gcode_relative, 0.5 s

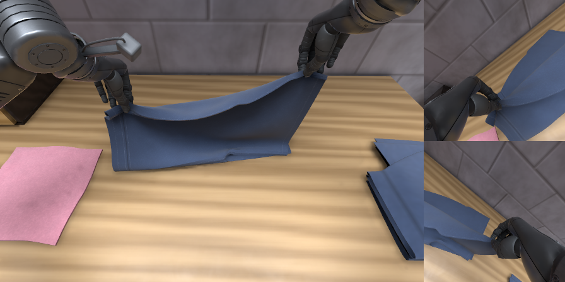R 508 -186 251, 0 0 -100, 100 3 0, 0, tips 16 55 119, 20 67 125, 3 61 124, -13 61 121, -27 63 110. L 520 194 168, 0 0 -100, -100 2 0, 0, tips 17 -41 126, 22 -55 127, 9 -53 126, -13 -47 122, -27 -49 110. Base. Head 0 40. Camera 157 0 464, 65 0 -76, 0 -100 0

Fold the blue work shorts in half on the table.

T1 G91 G1 X38.1 Y4.3 Z-9.8 A0.0 B1.9 C0.2 S0.0
T2 G91 G1 X16.0 Y2.1 Z-10.7 A0.1 B3.3 C2.7 S0.0
